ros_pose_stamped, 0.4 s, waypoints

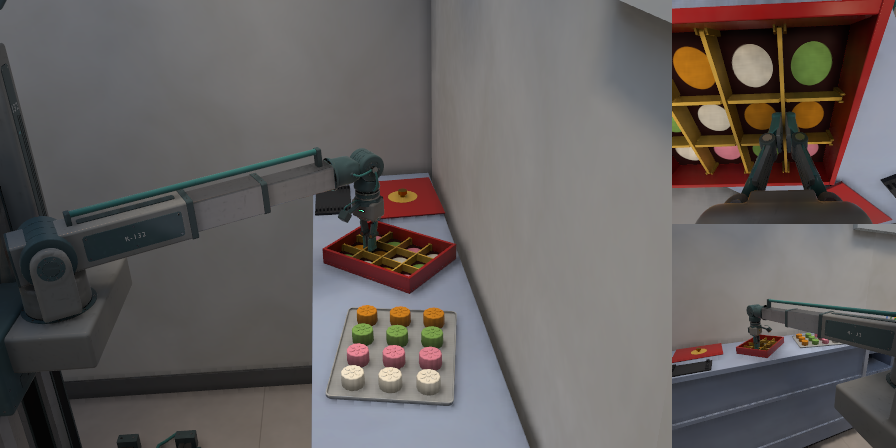R 756 330 30, 0 0 -100, -75 66 0, 3. Base. Camera 671 -1398 938, 0 90 -44, 100 -3 -6
pose: {position: {x: 0.7557, y: 0.3304, z: 0.0301}, orientation: {x: 0.412, y: -0.911, z: 0.000, w: 0.001}}
gripper: {position: 0.0028}
base: {forward: 0.0000, left: 0.0000, turn_left: 0.000}

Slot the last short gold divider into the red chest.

pose: {position: {x: 0.7555, y: 0.3305, z: 0.0289}, orientation: {x: 0.413, y: -0.911, z: 0.000, w: 0.001}}
gripper: {position: 0.0181}
base: {forward: 0.0000, left: -0.0003, turn_left: 0.000}
